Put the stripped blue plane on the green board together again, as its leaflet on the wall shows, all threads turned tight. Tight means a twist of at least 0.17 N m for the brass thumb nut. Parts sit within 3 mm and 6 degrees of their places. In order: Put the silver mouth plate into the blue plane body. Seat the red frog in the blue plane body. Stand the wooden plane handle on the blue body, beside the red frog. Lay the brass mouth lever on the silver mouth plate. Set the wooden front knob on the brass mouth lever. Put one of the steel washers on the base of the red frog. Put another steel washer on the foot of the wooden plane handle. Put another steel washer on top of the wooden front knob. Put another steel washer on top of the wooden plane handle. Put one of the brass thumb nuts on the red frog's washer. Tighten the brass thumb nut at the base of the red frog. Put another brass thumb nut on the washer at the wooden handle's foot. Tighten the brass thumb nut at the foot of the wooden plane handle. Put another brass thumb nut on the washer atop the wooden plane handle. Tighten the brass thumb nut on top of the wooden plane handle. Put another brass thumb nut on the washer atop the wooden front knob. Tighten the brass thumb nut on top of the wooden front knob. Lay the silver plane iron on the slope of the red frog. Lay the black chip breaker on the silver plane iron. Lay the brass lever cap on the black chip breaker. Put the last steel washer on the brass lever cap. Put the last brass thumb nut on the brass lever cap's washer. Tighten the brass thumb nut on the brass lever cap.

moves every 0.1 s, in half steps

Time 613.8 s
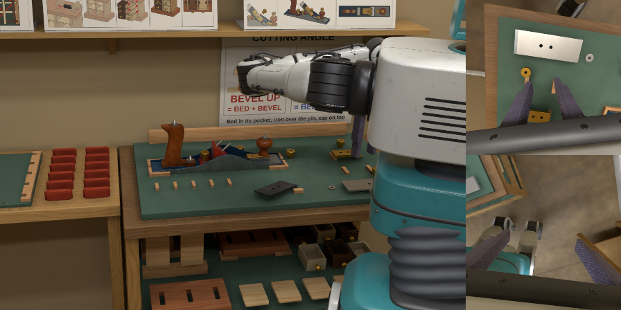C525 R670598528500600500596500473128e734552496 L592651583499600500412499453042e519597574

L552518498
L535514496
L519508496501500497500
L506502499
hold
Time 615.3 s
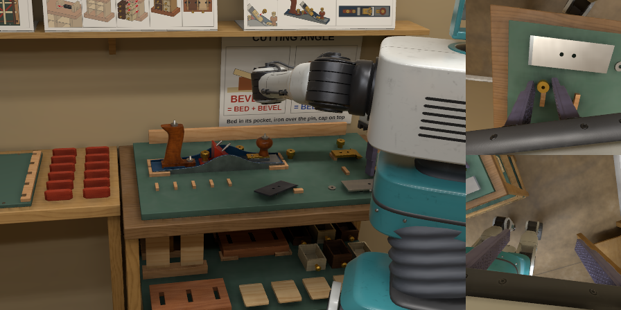C525 R670598528500600500596500473128e734552496 L600664583500600499411500455034e526603574

L500500500
L500500500500500500466
hold
hold
hold
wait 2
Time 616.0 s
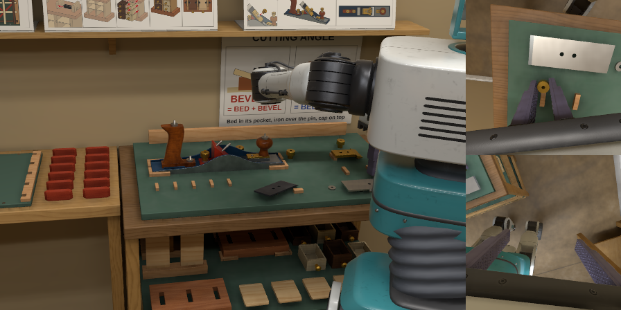C525 R670598528500600500596500473128e734552496 L600664583500600500411500455023e526603574

L500496500
L500486500
L500474500
L500468500
L500474500
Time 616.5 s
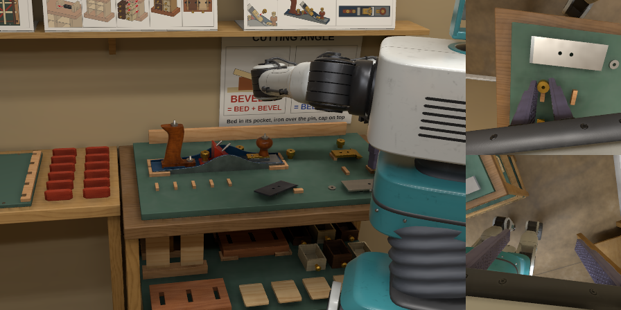C525 R670598528500600500596500473128e734552496 L600658583500600500411500455023e526601575

L500486500
hold
L500500500
hold
L498500501500494500500
L496498500500480500500
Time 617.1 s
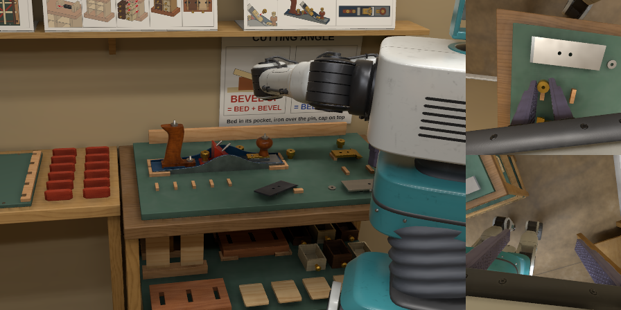C525 R670598528500600500596500473128e734552496 L600657583500600499411500453023e526600575

L488494500500460500500
L476490498500444500500
L462486499500434500500
L451484499500430500500
L445482497498430501500
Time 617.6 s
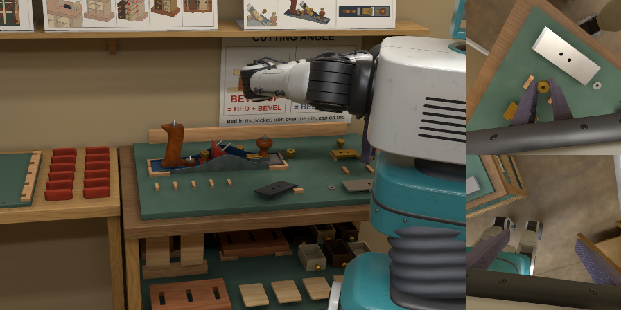C525 R670598528500600500596500473128e734552496 L592654583501600500448501415023e518601572

L441482497498430501500
L436480498499430503500
L432480498499432503500
L429480497500432500500e440474463
L427478498500430500500
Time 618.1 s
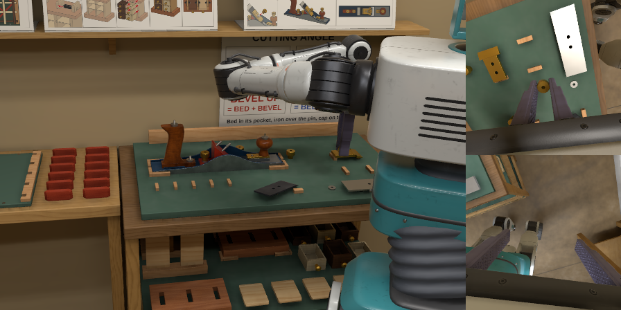C525 R670598528500600500596500473128e734552496 L574649582500600501512500401023e502596564

L426478499500430500500
L426480499498432501500
L426480499498432501500
L424482500498430501500
L424482500500430500500
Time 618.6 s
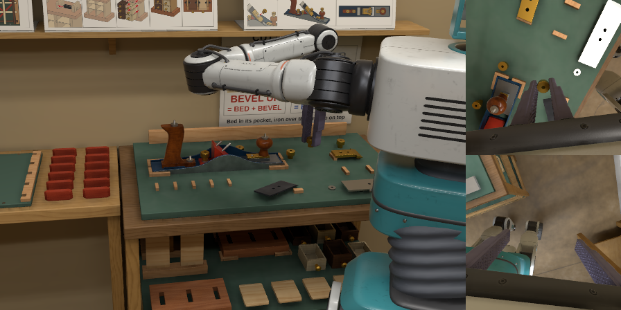C525 R670598528500600500596500473128e735552496 L553643582500600500572500430023e487589549

L422482501500430500500
L422486501500432500500
L424488500499432503500
L425488502499430503500
L425488502500430500500
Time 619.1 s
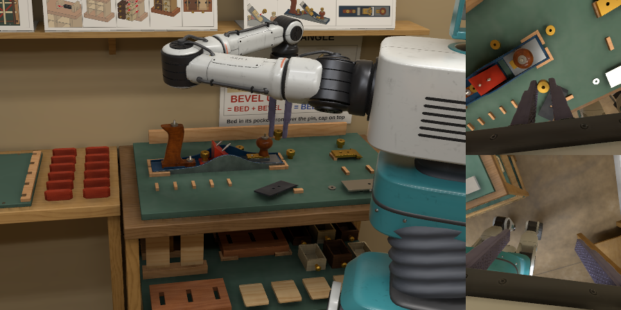C525 R670598528500600500596500473128e734552496 L532639582499600500600501490023e477580532

L423492503500432500500
L426494504500432500500
L426498504501432502500
L428500503501432502500e492482458
L429504504500430500500e494488466
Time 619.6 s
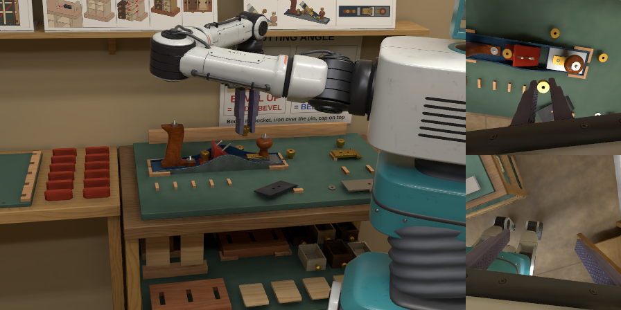C525 R670598528500600500596500473128e734552496 L511638583499600500584500554023e473572518

L430508506500430500500
L431514505500432500500
L431518505501432502500
L432524507501432502500
L435532508500432500500
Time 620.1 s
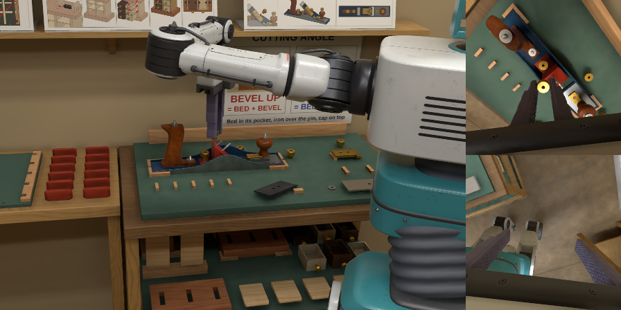C525 R670598528500600500596500473128e735552496 L492642585500600500532500595023e473569512

L441536509501436502500
L448538507501444502500
L461536504501456502500
L471532503500468500500
L483520503500480500500
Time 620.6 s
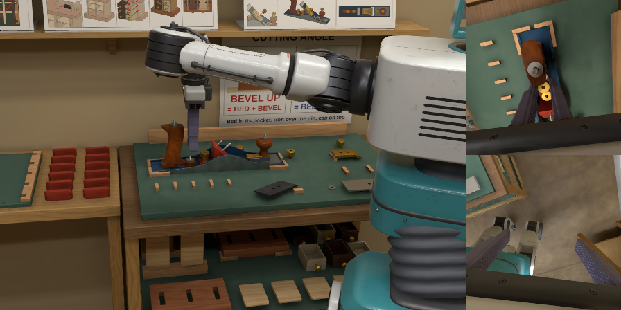C525 R670598528500600500596500473128e735552496 L479652586500600499484501599023e473569513

L495508503
L498502501501498502500
L500500500
hold
L499500498
L501504497
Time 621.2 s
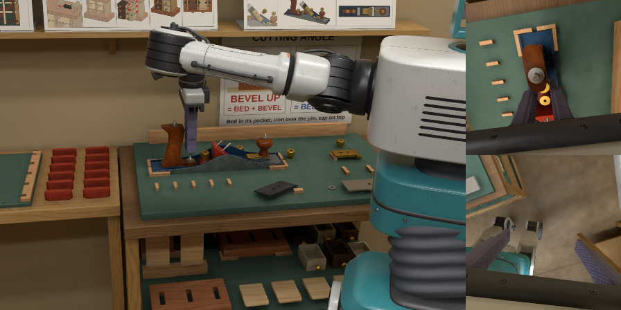C525 R670598528500600500596500473128e735552496 L478653587499600500480500598023e473569514

L501506497
L501506497
L499506498
L500508500
L500508500
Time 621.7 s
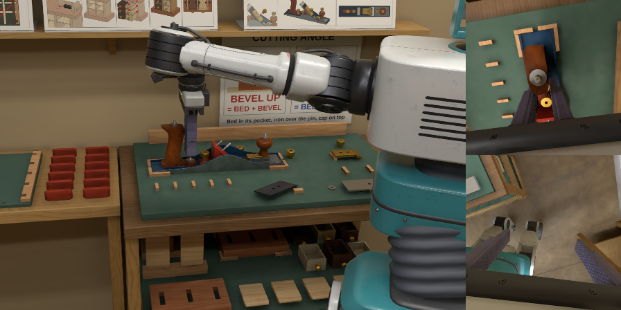C525 R670598528500600500596500473128e735552496 L478655586499600500480500598023e473569514

L500506500
L500506500
L500506500
L500504500
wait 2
L500500500
hold
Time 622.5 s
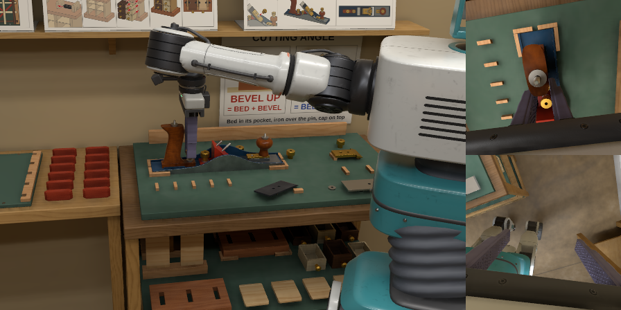C525 R670598528500600500596500473128e735552496 L478657586499600500480500598023e473569514

hold
hold
L500500500500500500510
L500500500500500500505
hold
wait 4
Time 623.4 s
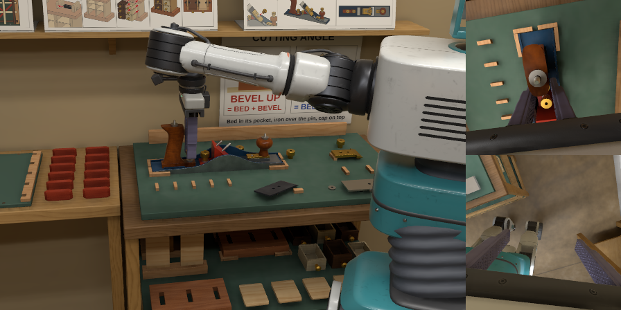C525 R670598528500600500596500473128e735552496 L478657586499600500480500598028e473569514

L504502502
L505502501499488498500
L504500502499456498500
L499498503500428500500
L499500503501418502500
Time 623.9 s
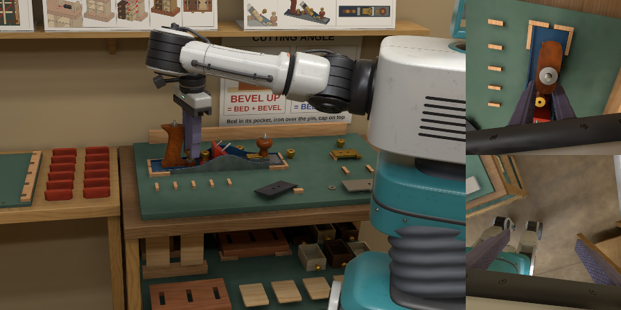C525 R670598528500600500596500473128e735552496 L479657587500600499444500583028e473570515

L498500501500448500489
L499500498500524500500
L501500497500586500500
L501500497500606500500
L501500497500608500500
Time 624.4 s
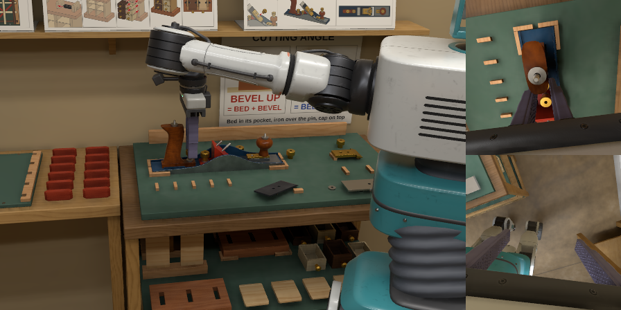C525 R670598528500600500596500473128e735552496 L479657586500600499489501599023e473569515

L500500496500610500500
L501500497500576500510
L500500500500490500505e499506498
L499500503500418500500e499508503
L500500504500392500500
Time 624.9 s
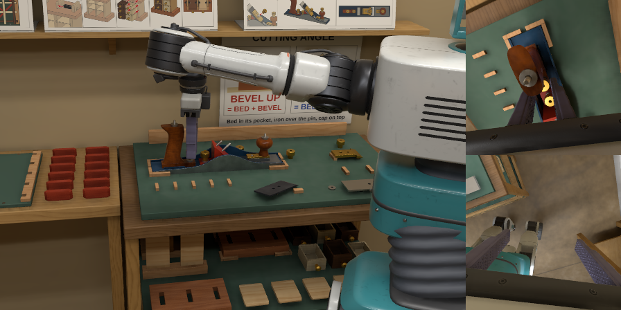C525 R670598528500600500596500473128e735552496 L479657586500600499491501600033e473569514

L500500504500390500500
L498500504500392500500
L498502501500426500484
L502500499502510499500
L502500499502582499500
